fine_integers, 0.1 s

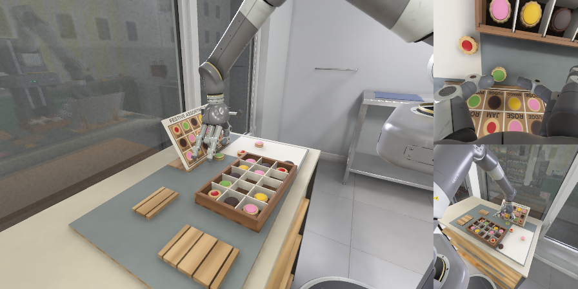R 635 137 71, -8 -2 -100, -25 97 0, 43, tips 0 -35 158, 30 125 157, 0 32 160, -30 125 157. Base. Camera 123 677 414, 64 -65 -41, -72 -69 -1
63529,13694,7122,3832,-30396,89,4302,0,-3454,15812,3034,12477,15689,0,3177,16036,-3034,12478,15675,0,0,0

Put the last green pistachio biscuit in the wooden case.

64906,12557,5908,5003,-30125,249,4295,0,-3381,15822,3034,12462,15702,0,3189,16027,-3034,12424,15680,17,1,-4
